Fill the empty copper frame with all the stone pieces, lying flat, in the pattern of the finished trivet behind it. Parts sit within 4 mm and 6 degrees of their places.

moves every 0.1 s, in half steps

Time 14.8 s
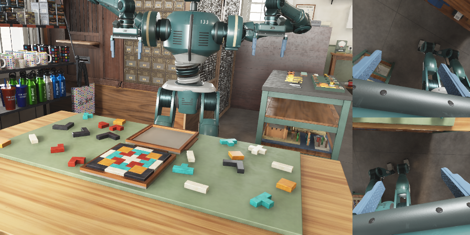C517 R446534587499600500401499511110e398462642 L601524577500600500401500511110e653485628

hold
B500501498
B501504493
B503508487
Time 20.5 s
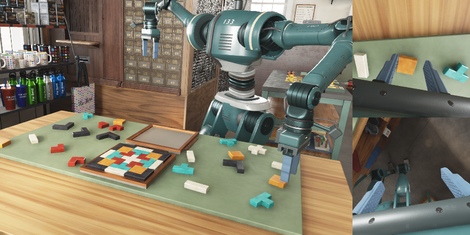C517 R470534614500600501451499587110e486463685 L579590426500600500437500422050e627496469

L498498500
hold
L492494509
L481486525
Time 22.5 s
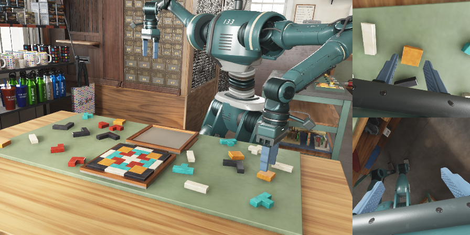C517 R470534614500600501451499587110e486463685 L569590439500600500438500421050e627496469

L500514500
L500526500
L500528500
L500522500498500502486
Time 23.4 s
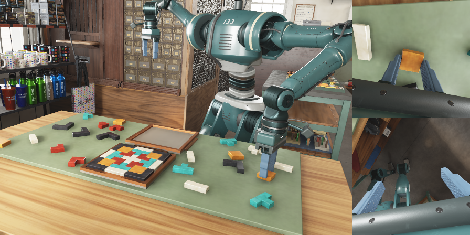C517 R470534614500600501451499587110e486463685 L569595440499600499438499421039e626499468

L498470502
L481460513500498500500
L460462527502496498500
L435464545500492498500
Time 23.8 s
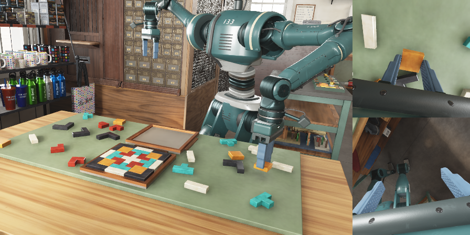C517 R470534614500600501451499587110e486463685 L565588442500600500440500420039e626497469

L416468558500490500500
L409478565500490500500
L409488563500490500500
L407494565500490500500
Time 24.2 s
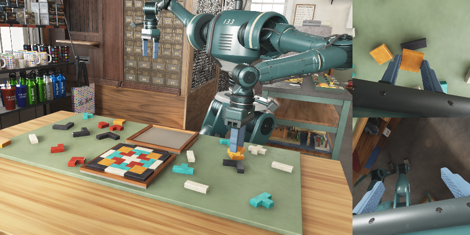C517 R470534614500600501451499587110e486462685 L547583455500600500446500416039e620512466

L407498565500488500500e426580491
L407500565500488500500e418572495
L409502563500490502500e412568502
L409506565500490502500
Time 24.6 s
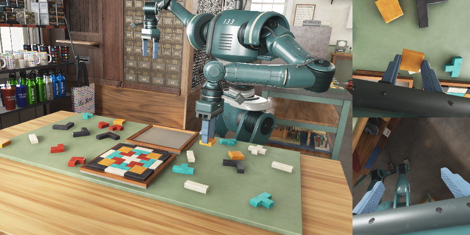C517 R470534614500600501451499587110e486462685 L527583469500600500453500412039e602528465

L409506563500490500500
L407506565500490500500
L412508561500490500500
L428516550500492502500
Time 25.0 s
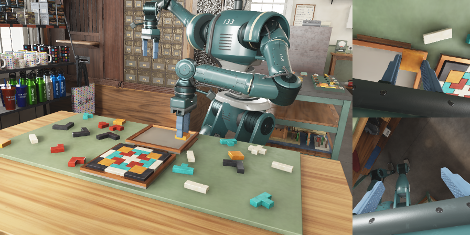C517 R470534614500600501451499587110e486462685 L508585483500600499460500408039e581539470

L449522535500494502500
L474516518
hold
hold
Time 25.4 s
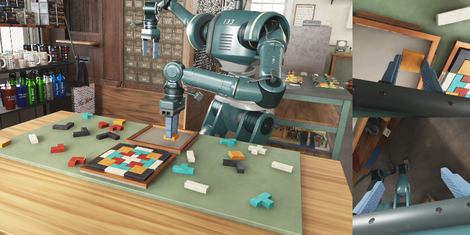C517 R470534614500600501451499587110e486462685 L501588488500600499463499407039e574542473

hold
L499506504500498500500
L501510508
L501512506
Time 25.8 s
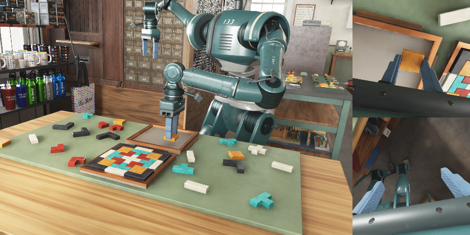C517 R470534614500600501451499587110e486462685 L501589489499600499464499407039e574542473

L502510502
L500516500
L500522498
L500520498
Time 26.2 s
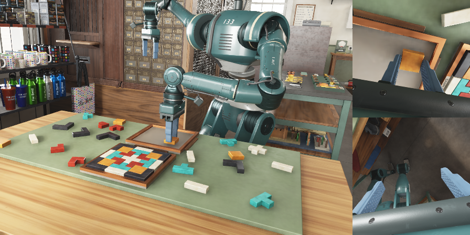C517 R470534614500600501451499587110e486462685 L501592489500600499463499407039e575543474

L500512500500500500510
L500506500500500500505
L500502500
hold
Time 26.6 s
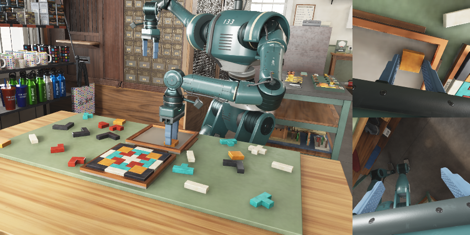C517 R470534614500600501451499587110e486462685 L501594489500600499463499407044e575544474

L500498500
L500486500
L504472499500498500506
L526466492500492500500
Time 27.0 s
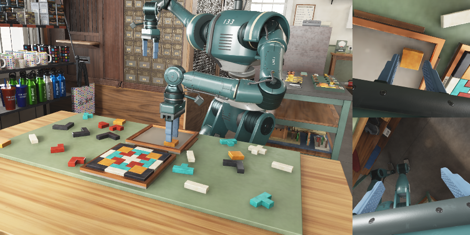C517 R470534614500600501451499587110e486462685 L502590489500600499465499406050e575543473

L554470483500484500500
L588480473500476500500
L614490466500468500500
L623496461502466498500
